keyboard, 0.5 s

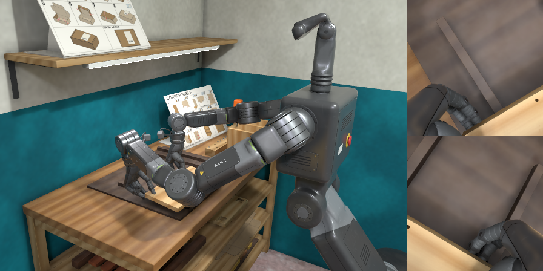R -68 642 1303, 51 75 -42, -62 66 42, 18, tips 15 32 122, 27 65 125, 7 63 125, -10 42 56, -22 42 51. L -176 641 1142, 65 73 -19, 62 -66 -42, 17, tips 17 -32 123, 21 -65 125, 6 -62 125, -10 -41 57, -22 -41 51. Base. Camera 689, 1 34 94, 100 -3 0

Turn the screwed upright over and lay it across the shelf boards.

R> a6 r57 w5 i4 j6 x18 index -1 1 1 middle -1 0 0 ring 0 2 -1 L> a3 r56 w3 i4 q1 j6 x17 thumb -2 -1 0 middle 0 0 -1 ring -1 -2 -1
